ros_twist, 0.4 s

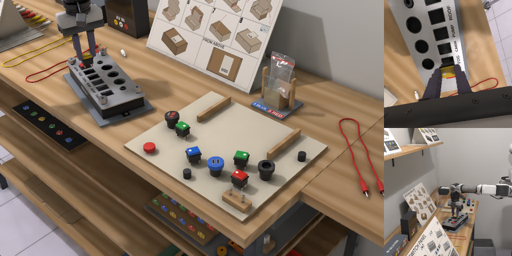R 658 195 106, -1 0 -100, -94 33 1, 26. Base. Camera -36 -823 736, 59 54 -60, 66 -75 -4

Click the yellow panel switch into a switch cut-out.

twist: {linear: {x: -0.001, y: -0.003, z: -0.031}, angular: {x: 0.00, y: 0.00, z: -0.02}}
gripper: {position: 0.000}
cmd_vel: {linear: {x: 0.000, y: 0.000}, angular: {z: 0.000}}
